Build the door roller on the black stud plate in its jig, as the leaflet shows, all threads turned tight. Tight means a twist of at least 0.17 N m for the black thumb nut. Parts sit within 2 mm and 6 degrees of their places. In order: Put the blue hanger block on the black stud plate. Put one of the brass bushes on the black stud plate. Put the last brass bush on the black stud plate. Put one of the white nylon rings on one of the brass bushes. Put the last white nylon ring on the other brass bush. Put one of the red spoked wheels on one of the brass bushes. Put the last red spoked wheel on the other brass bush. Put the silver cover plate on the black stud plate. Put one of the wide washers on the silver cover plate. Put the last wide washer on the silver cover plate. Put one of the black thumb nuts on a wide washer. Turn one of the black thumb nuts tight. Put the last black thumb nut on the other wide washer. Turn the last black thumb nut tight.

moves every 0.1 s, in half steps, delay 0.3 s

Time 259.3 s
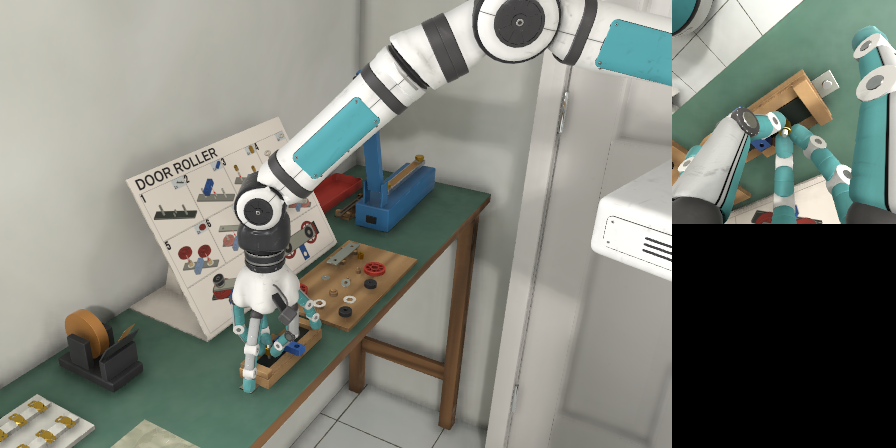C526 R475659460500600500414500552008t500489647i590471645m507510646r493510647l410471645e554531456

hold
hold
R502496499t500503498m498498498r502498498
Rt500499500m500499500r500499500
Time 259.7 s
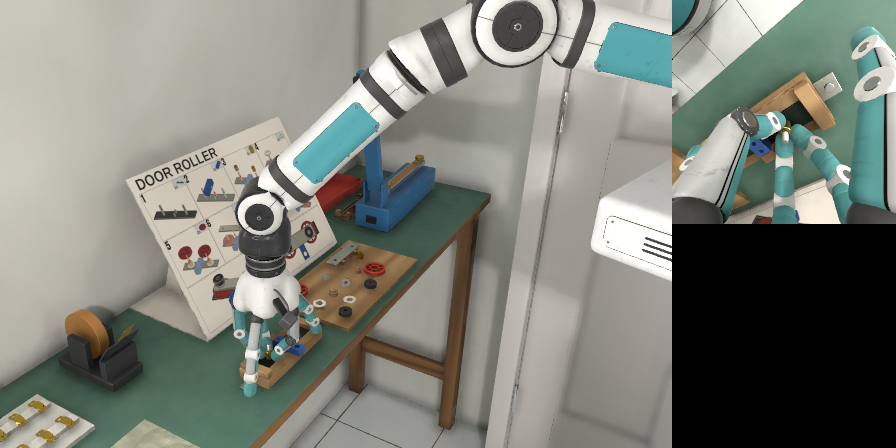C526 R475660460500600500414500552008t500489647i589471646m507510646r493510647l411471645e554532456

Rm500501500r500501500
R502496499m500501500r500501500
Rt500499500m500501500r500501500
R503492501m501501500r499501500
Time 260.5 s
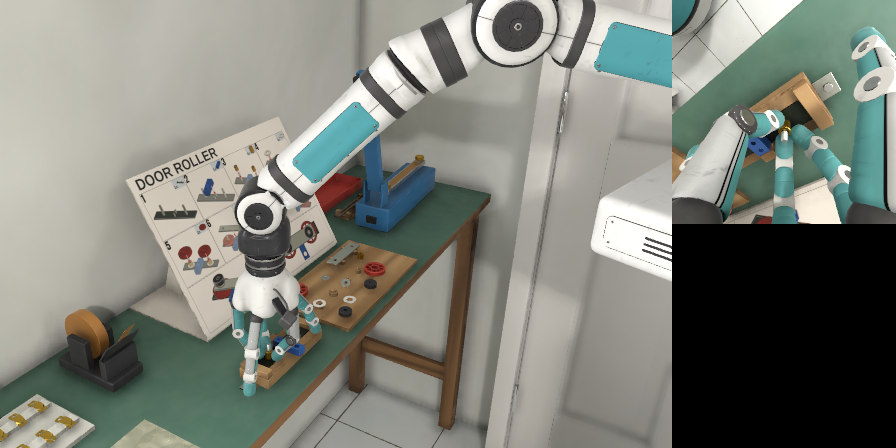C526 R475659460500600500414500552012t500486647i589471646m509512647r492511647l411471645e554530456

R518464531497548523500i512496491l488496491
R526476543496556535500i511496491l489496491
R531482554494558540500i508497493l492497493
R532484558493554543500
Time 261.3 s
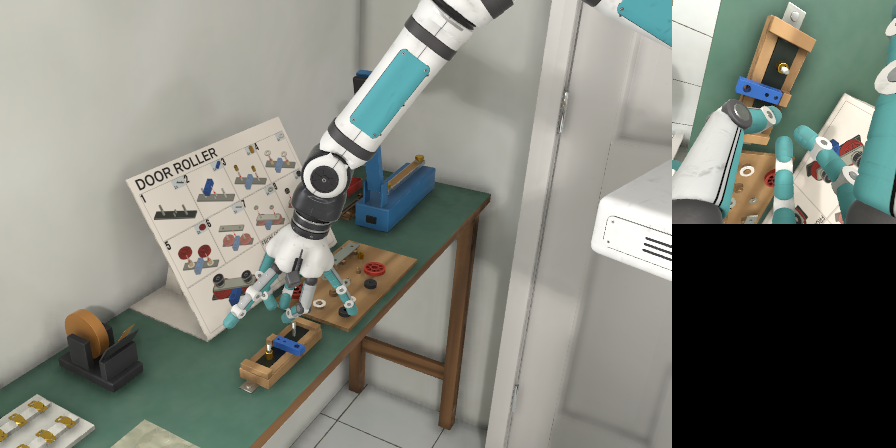C526 R481646474464593505461480590020t500482647i612464630m511514647r490514647l388464630e567506463

R547494601475564533500i501500499l499500499
R548496603467570524500
R548496603462572513500
R547496600459572501500
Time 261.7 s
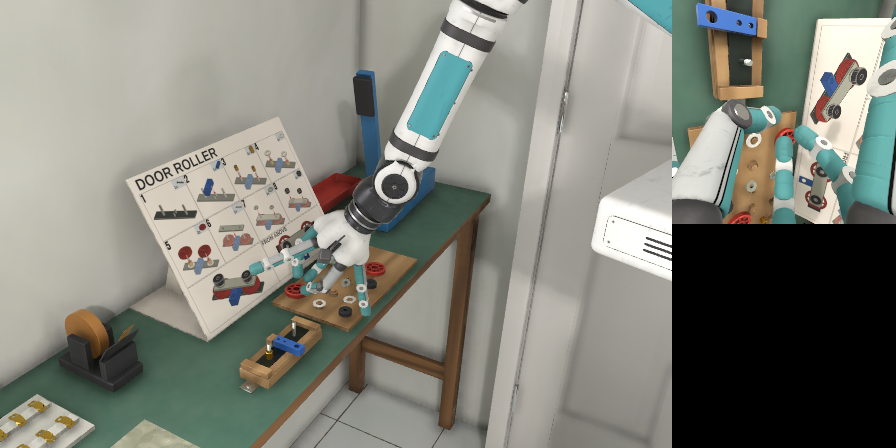C526 R490645491441579515492476597020t500482647i611464630m511514647r490514647l389464630e570503471

R543498597461562487500
R541500596467550475500
R539500592471536465500
R536502585471528460500
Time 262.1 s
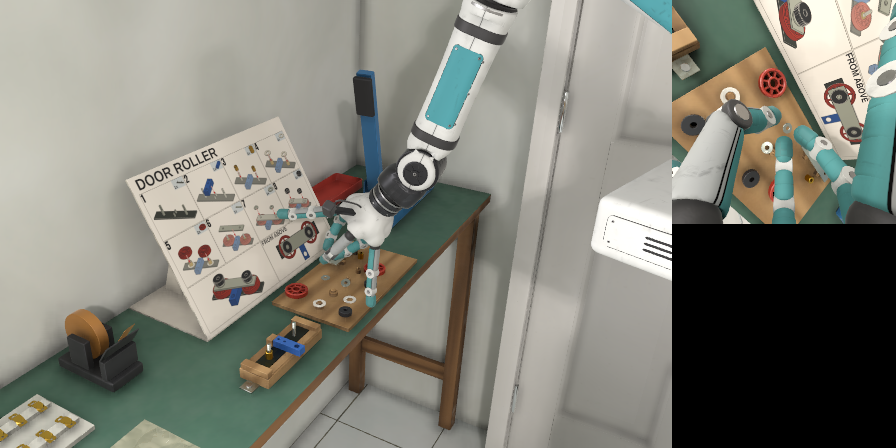C526 R500644514444579525545504589020t500482647i611464631m511514647r490514647l389464631e574502481

R533504575471536465500
R528506562471550469500
R523508551472560471500
R520512544475560474500
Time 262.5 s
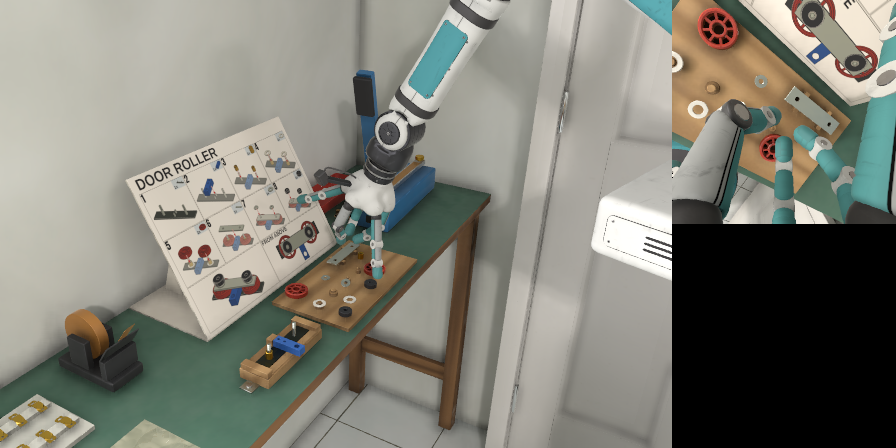C526 R510646535475595515574509567020t500482647i611464631m511514647r490514647l389464631e578506493

R512522527484544483500
R507528510494526492500
R503518501
R502504499500502500500
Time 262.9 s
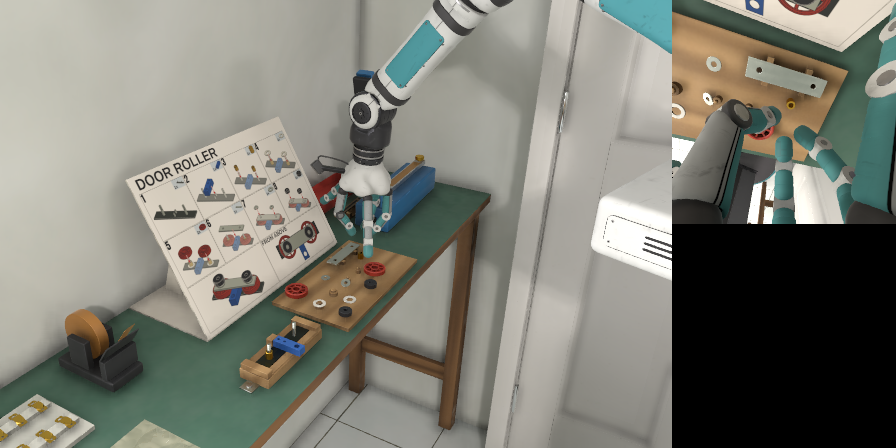C526 R515649546498600501596502529020t500482647i611464631m511514647r490514647l389464631e576517501

hold
hold
R502516499t500501500m499499500r501499500
R502534499
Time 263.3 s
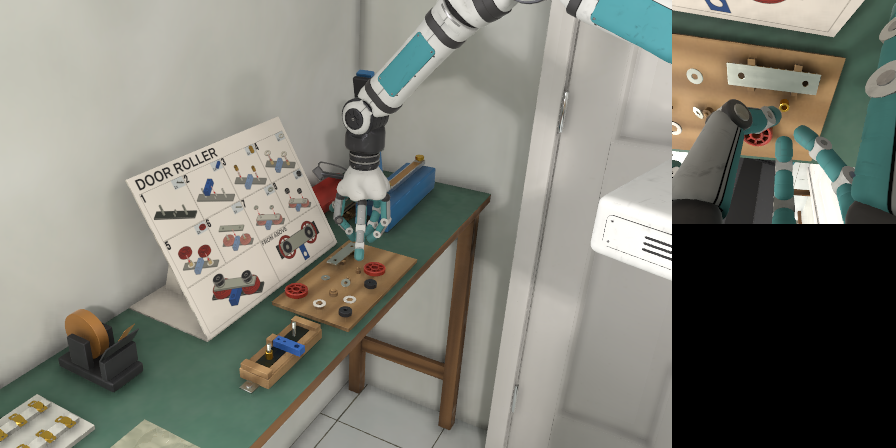C526 R515652546500600500598500522020t500482647i611464631m511514647r490514647l389464631e575520501

R502540499
R502534499t500501500
R502526499
R504520498
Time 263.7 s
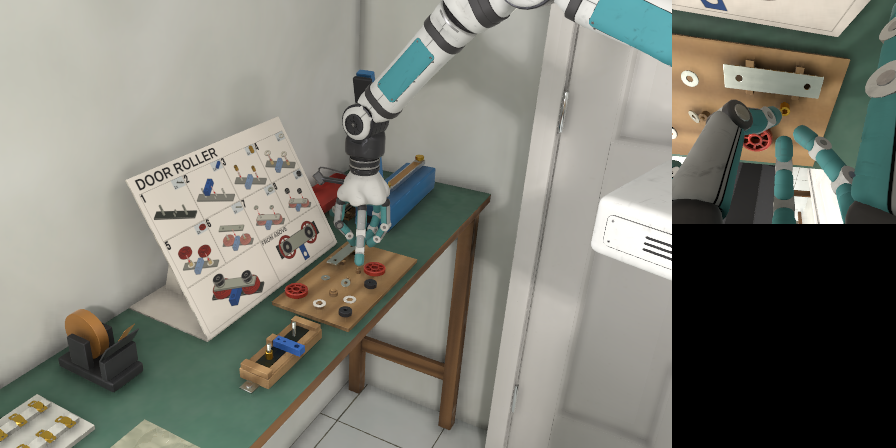C526 R515657546500600500598500522018t500483647i611464631m510514647r490514647l389464631e573524502

R502508499
hold
hold
hold
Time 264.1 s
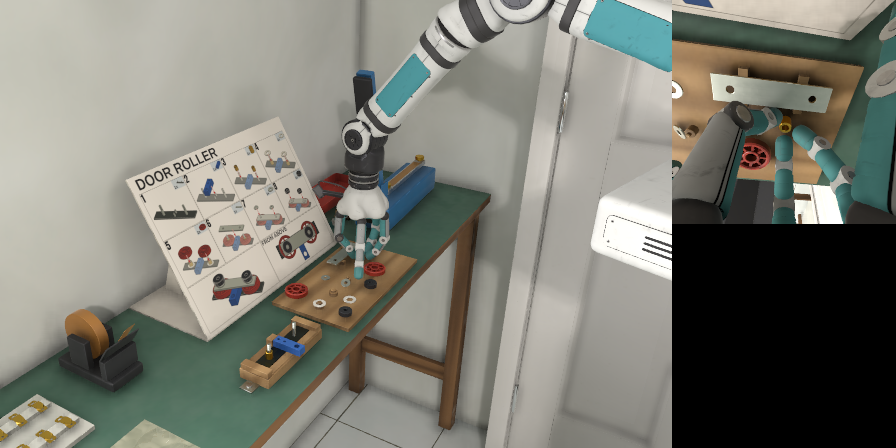C526 R515663546500600500598500522017t500484647i611464631m510513647r490513647l389464631e572527503

Rt500504500m498497500r502496500
Rt500506500m497496500r503495500
Rm497496500r503495500
Rt500506500m497496500r504495500
Rt500500499m500500499r504495499
Rt500504498m498497498r502497498
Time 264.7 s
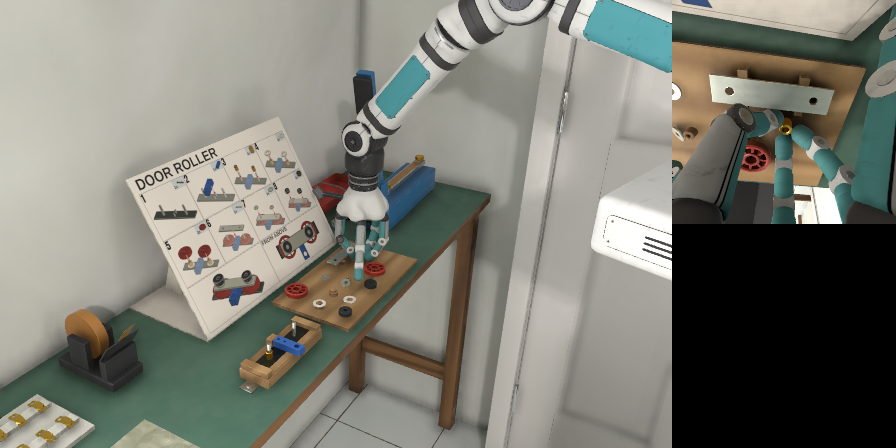C526 R515663546500600500598500522012t500487647i611464631m509512647r492511647l389464631e572527503

Rt500507495i499500500m496494496r504495496l501500500
R503500501t500508496i496501504r503497497l504501504
Rt500506496i495502504m496495497r502497497l505502504
Rt500506497i496501503l504501503
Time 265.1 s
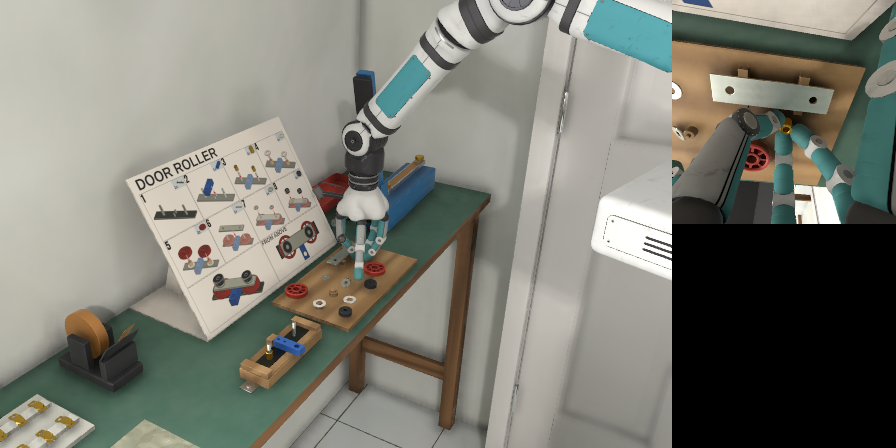C526 R515663546500600500598500522008t500488647i611464631m509511647r494508648l389464631e572527503

hold
Ri495502503l505501503
hold
R502488499i495502504r503497498l505502504
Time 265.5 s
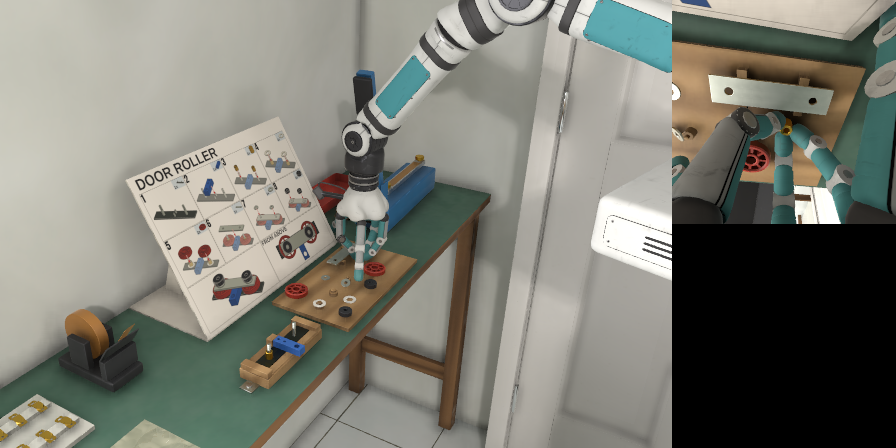C526 R515663546500600500598500522008t500489647i605466636m508511647r494508647l395466636e572527503

R501468497i494502504l506502504
R494454481
R482452451i498501501l502501501
R470460423t500507497i498500501m496494497l502501501
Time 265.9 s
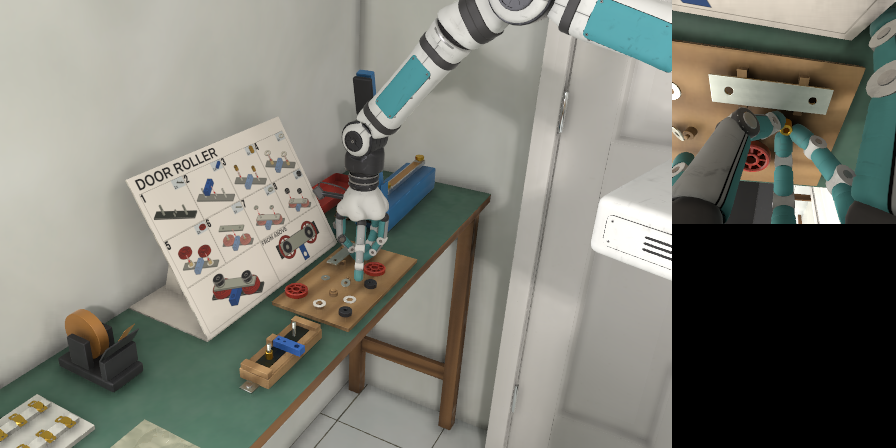C526 R515662546500600500598500522008t500489647i600468639m508511647r494508646l400467639e573525502

R463468407500498500500i498501501l502501501
R460476400t500507496i497501502l503501501
R460482395i497501501m496493496l503501502
R460486395i497501501l503501501
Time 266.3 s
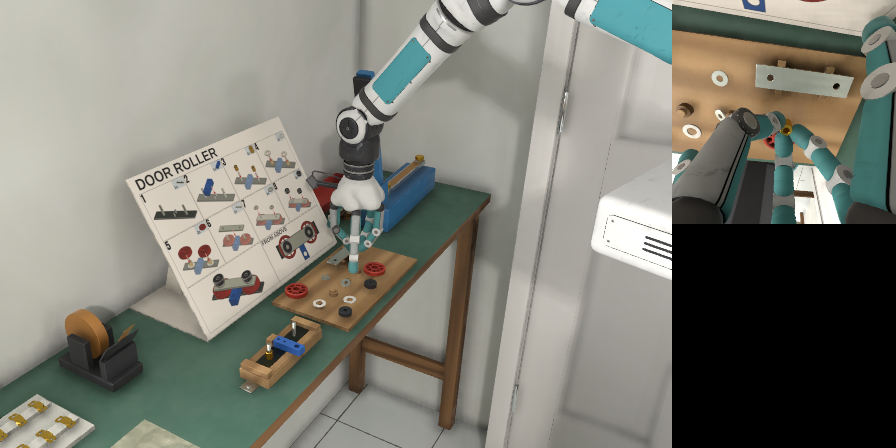C526 R510653534500600500598500522008t500489647i596469642m508511647r494508647l404469642e571517494

R460488395r503496497l502501501
R458492396i498500501l502501501
R457494394500498500500m495493495l501500501
R458494396i498500501l502500501
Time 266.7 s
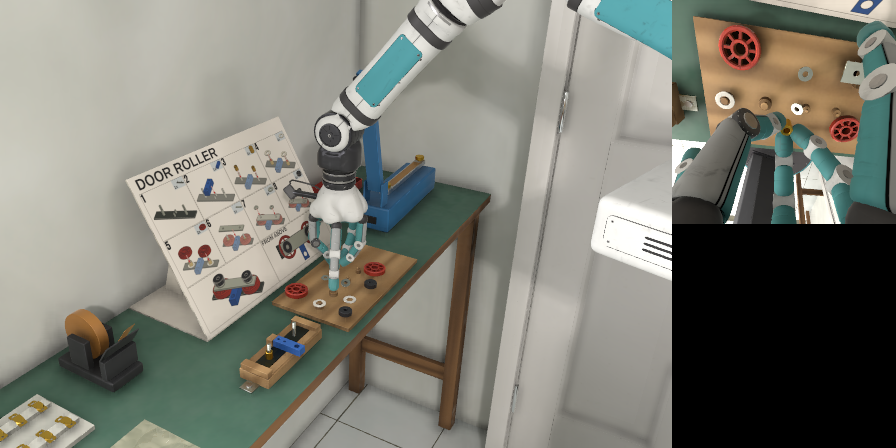C526 R501650514500600500597500523008t500489647i593470643m508511647r494509647l407470643e567515484

R461496397498498501500
R466498408
R473498429
R481504454
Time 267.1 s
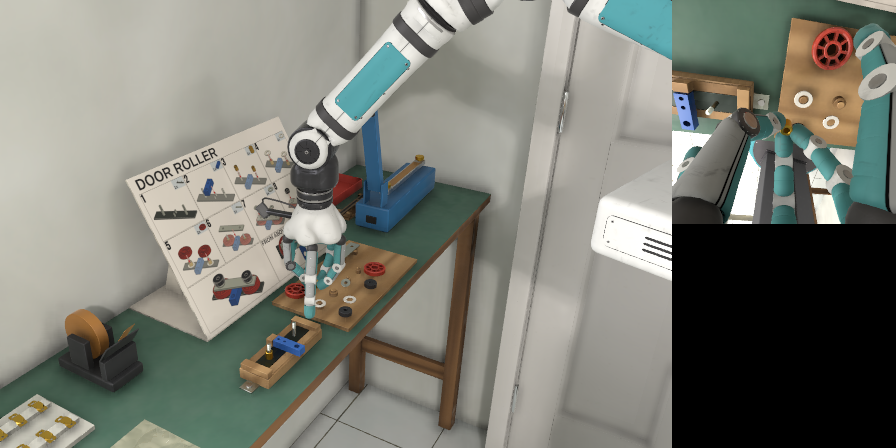C526 R490648488500600501597499524007t500489647i591470644m508511647r494508646l409470644e562516469

R494518476
R499518494
R502508499
hold
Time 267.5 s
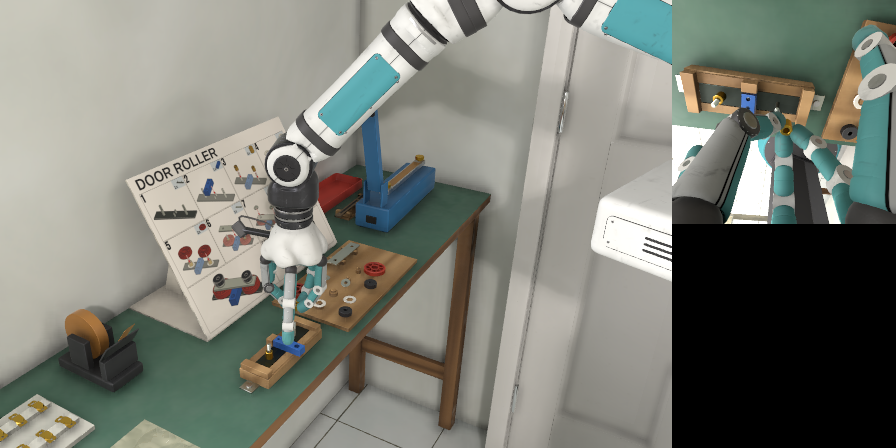C526 R484650475500600500597500524007t500489647i590470644m508511647r494508646l410470645e559519464

hold
hold
R503502497
R502504495
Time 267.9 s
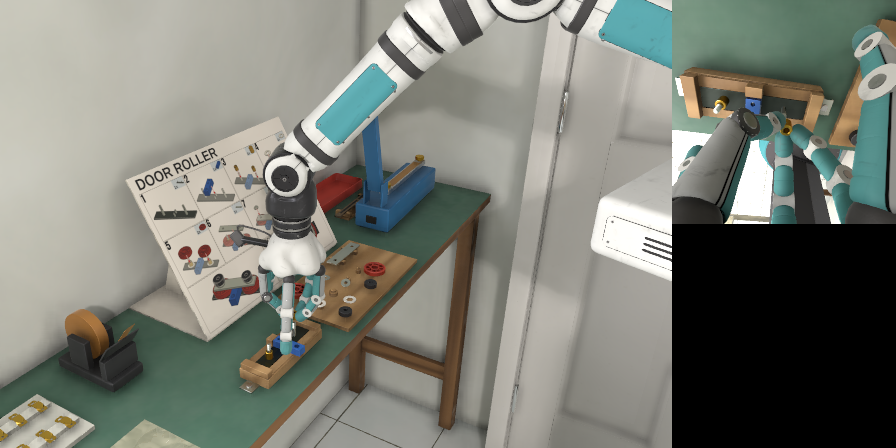C526 R484652474500600500597500524007t500489647i590470644m508511647r494508646l410470645e559520464

R503506497
R504504498
R503504501
R503504501t501508496i499501501m496492496r503497499l501501500
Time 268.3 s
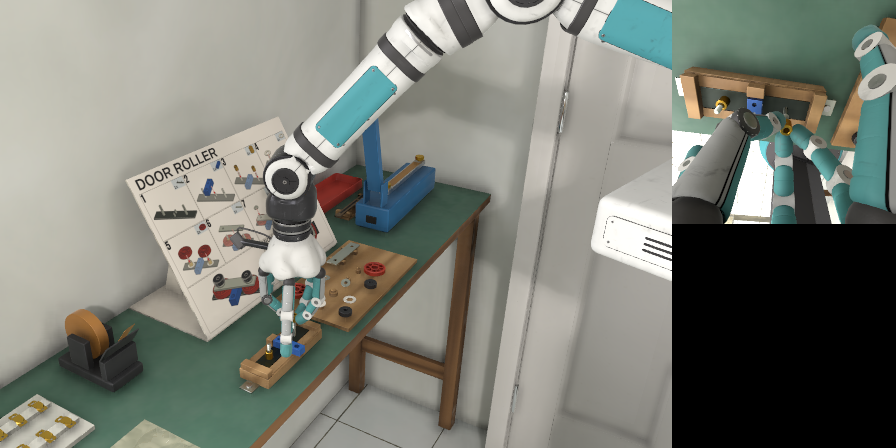C526 R484653474500600500597500524007t500489647i590470644m508511647r494508646l410470645e559520463

R503504501
hold
hold
hold
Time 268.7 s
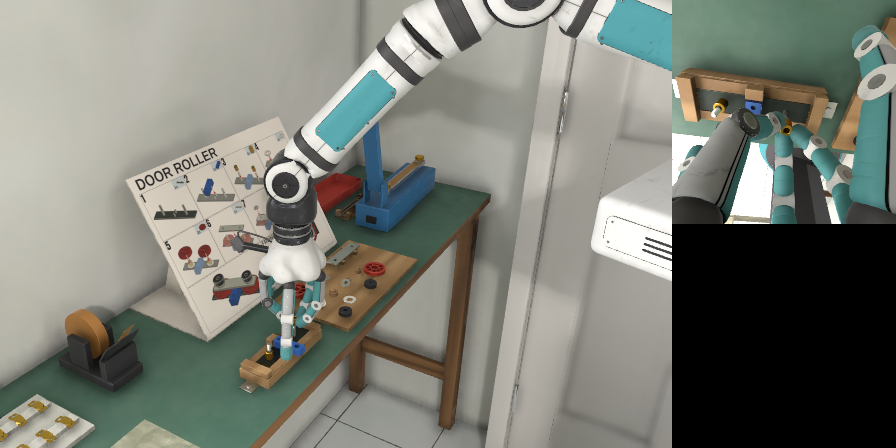C526 R484654474500600500597500524008t500489647i590471645m508511647r494509647l411471645e558522464

R504510498
R504522498
R502524499
R502516499
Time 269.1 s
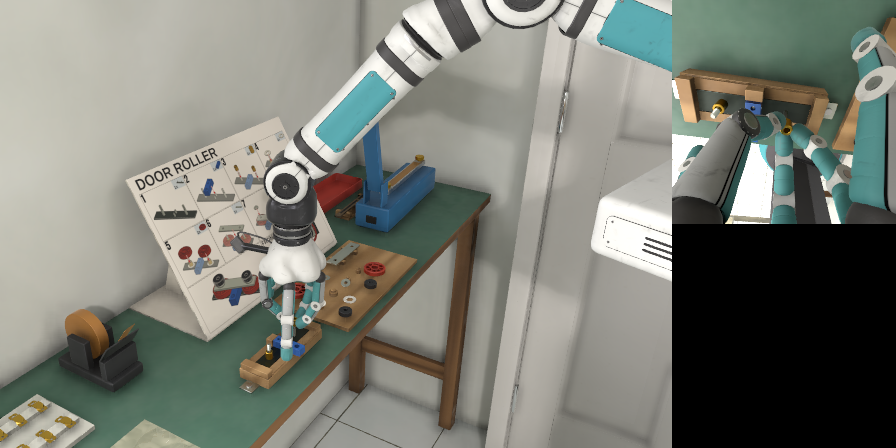C526 R484655474500600500597500524007t500489647i589471645m509511647r494509647l412471645e558522464

R504508500
R503500501t501507496m494492495r503496497
hold
hold
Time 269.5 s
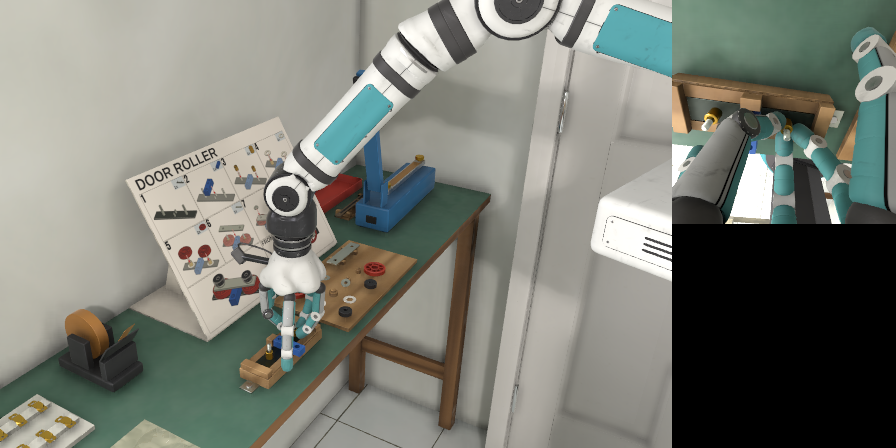C526 R484660474500600500597500524007t500489647i589471645m509510647r494509647l411471645e557525464

Rt501505497m496494496r502498498
R502496499t500502499m499498499r501499500
Rt500499500m501500500r500501500
Rm501501500
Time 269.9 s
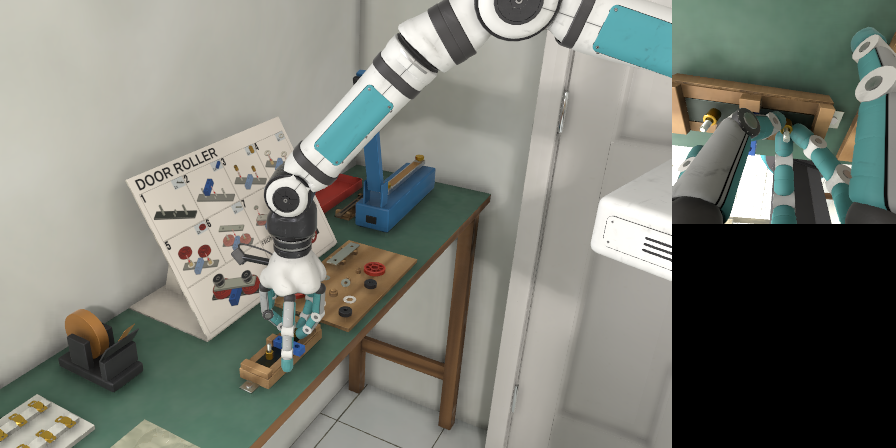C526 R484660474500600500597500524007t500489647i589471645m508511647r494508647l411471645e557525464

R503496501t500499500r500501500
R503492501m501501500r499501500
R504474500t500497500i503499499m502502500r498503500l497499499
R504456498t500494499i510497495m503504499r496505499l490497495
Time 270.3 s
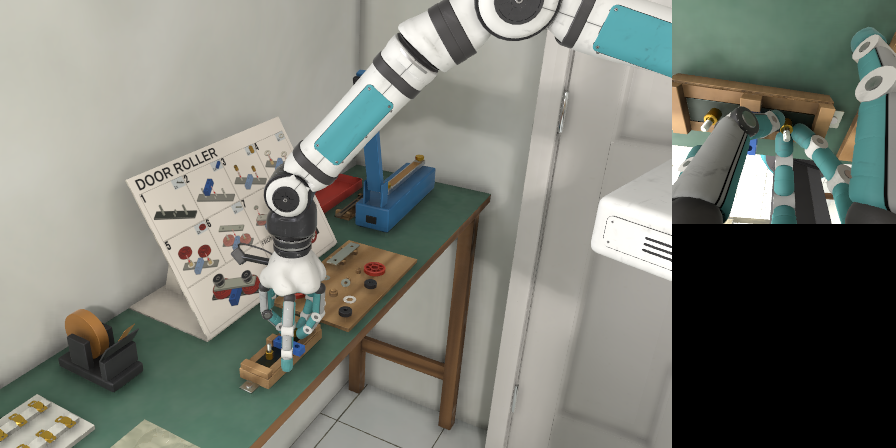C526 R484660474500600500597500524011t500487647i589471645m510512648r494510647l411471645e557525464

R502446499t500495499i513496492m502503499l487496493
R502450499i516495489m500502500l487496492
R503470501i514495489m499500500l488496491
Ri511496491l490496492
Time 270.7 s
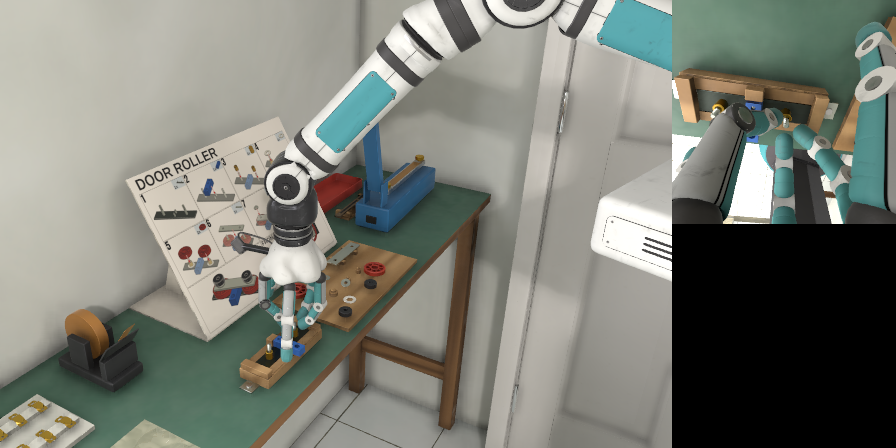C526 R484653474500600500597500524017t500483647i595469643m511514647r491512647l406470643e558522464

Rl492497494
hold
R504496498
Rt500490504i501500499m506508504r494508504l499500499
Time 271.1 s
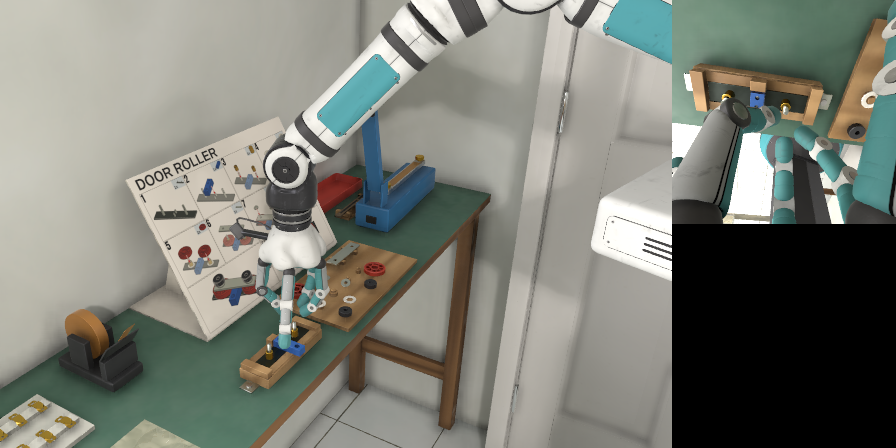C526 R484648474500600500597500524021t500482646i611464631m511515647r490515646l391464632e560517463

Rt500467508m519527507r480527507
Rt500449505m533546504r469543505
Rt500442497m535549497r467545499l499500499
R503498501t500459493m526536493r473536493
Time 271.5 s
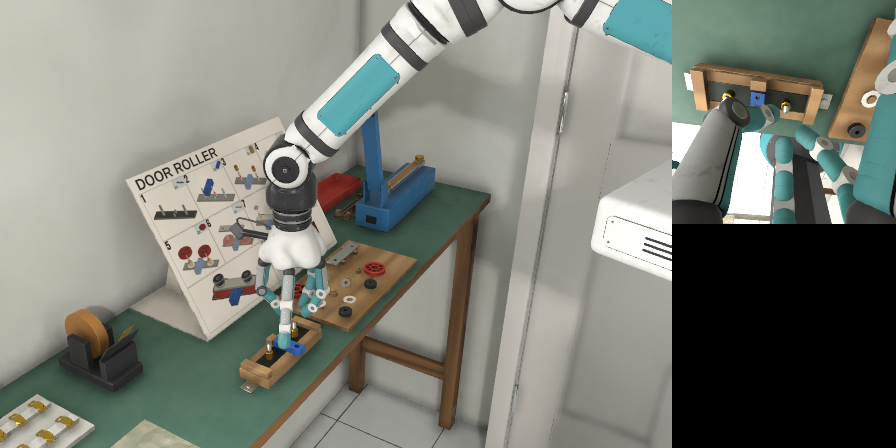C526 R484648474500600500597500524030t500477649i612464630m513518649r487518648l389464630e560517463

Rt500476493
Rt500491497
hold
hold
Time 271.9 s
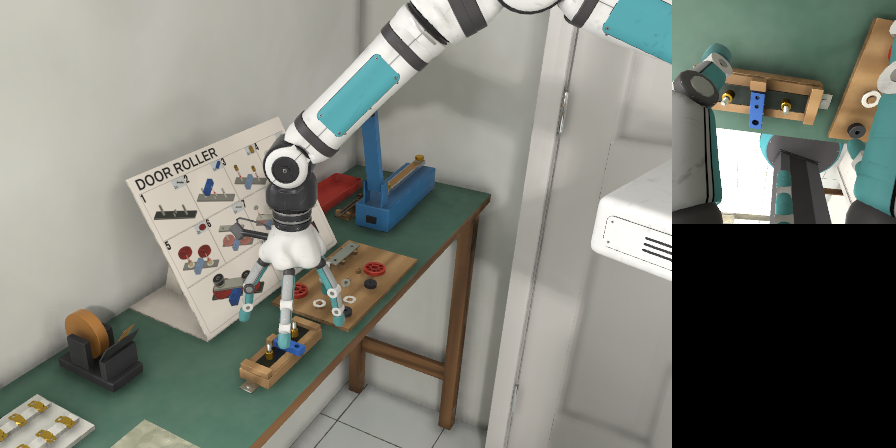C526 R484648474500600500597500524156t500413648i612464629m551570648r450569648l388464629e560517463

Rr500501500
R503496501501496502500t500505500m499499500r501499500
R503494503501482508500t500509500m497496500r504496500
R506492504504466514500t500511500m495494500r505493500
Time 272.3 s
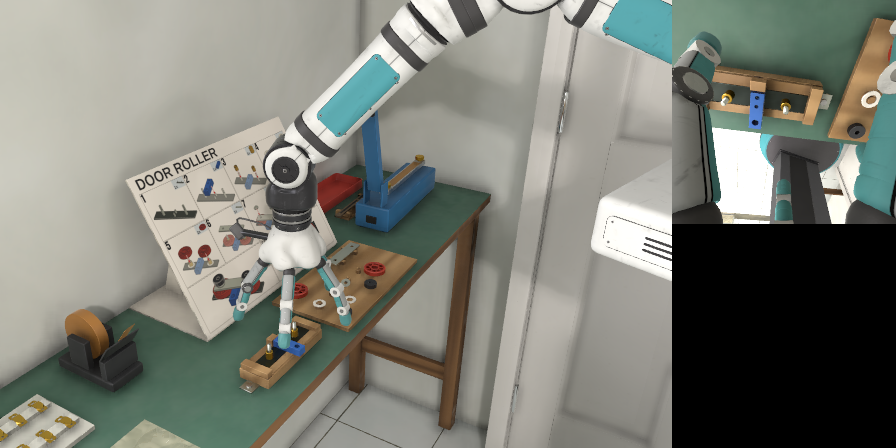C526 R484648474500600500597500524158t500410647i613464629m552572647r447572647l388464629e560517463

R510492507506460517500t500510500m494492500r506492500
R509492509507462521500t500508500m494492500r506491500
R507494510507466521500t500506500m494492500r506491500
R509494509510468522500t500504499m494492499r506491499
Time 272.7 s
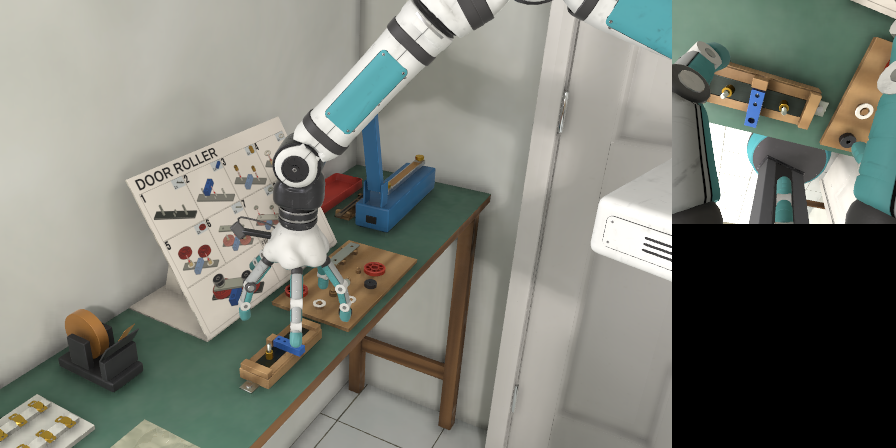C526 R485647475491600501590507544145t500421647i613464629m547566647r452566647l388464629e562513463

R509496511512468521500t500505500m494492500r507491500
R510496513512468521500t500506500m494492500r507491500
R509496516512474523500t500507500m494491500r507491500
R511496515513480525500t500508500m494491500r507491500
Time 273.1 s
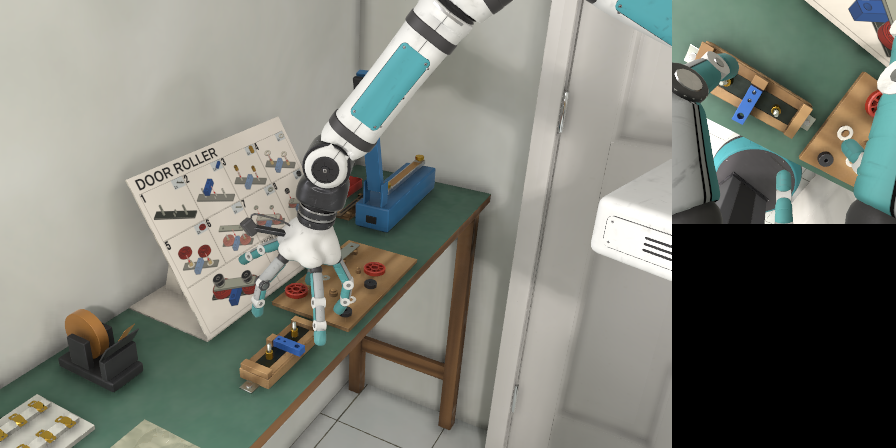C526 R485647477475597504574516566123t500428647i613464629m540556647r460555646l388464629e566507464

R512498517512488527500t500508500m494491500r507491500
R514498522510494528500t500508500m494491500r507490500
R514498527515488524500t500508500m493490500r507490499
R512498527523476516500t500508500m493490497r507490495
